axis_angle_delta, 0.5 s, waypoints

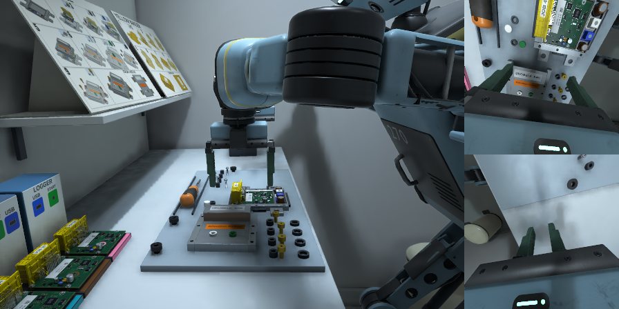R 452 -312 93, 0 -1 -100, 100 2 0, 28. L 487 105 98, 0 -1 -100, -100 1 0, 109. Base. Camera 451 759 308, 8 -97 -23, -100 -7 -4

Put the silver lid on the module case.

right position: 0.0 0.0 0.0; rotation: 0.99 -0.17 -0.02 0.5
left position: 2.8 3.6 -1.7; rotation: 0.44 -0.38 -0.82 0.8; gripper: 11.0
base: 0.0 0.0 0.0
